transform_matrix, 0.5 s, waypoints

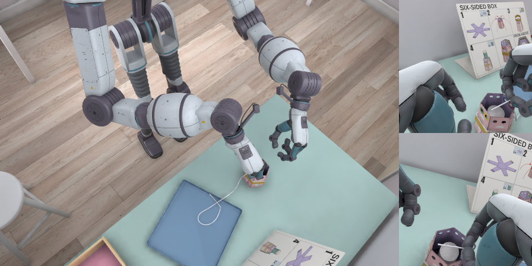R 692 -49 899, 7 20 -98, 97 -24 2, 0, tips 24 50 133, 28 64 135, 9 56 79. L 697 62 910, -6 -52 -85, -98 20 -5, 6, tips 24 -40 133, 27 -77 136, 9 -54 93. Base. Camera 880 -490 1932, -34 32 -88, 60 80 6
right matrix: 0.232 0.970 0.072 0.692 0.949 -0.242 0.204 -0.049 0.215 0.021 -0.976 0.899; gripper: 0.000; thumb: 0.024 0.050 0.133; index: 0.028 0.064 0.135; middle: 0.009 0.056 0.079
left matrix: -0.200 -0.978 -0.062 0.697 -0.829 0.203 -0.521 0.062 0.522 -0.053 -0.852 0.910; gripper: 0.006; thumb: 0.024 -0.040 0.133; index: 0.027 -0.077 0.136; middle: 0.009 -0.054 0.093
base: 0.000 0.000 0.000

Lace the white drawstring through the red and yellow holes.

right matrix: 0.233 0.971 0.060 0.693 0.972 -0.233 -0.013 -0.048 0.001 0.062 -0.998 0.899; thumb: 0.025 0.056 0.130; index: 0.029 0.058 0.132; middle: 0.009 0.055 0.079
left matrix: -0.162 -0.981 -0.105 0.696 -0.681 0.188 -0.707 0.054 0.714 -0.043 -0.699 0.898; index: 0.026 -0.078 0.135; middle: 0.009 -0.055 0.092
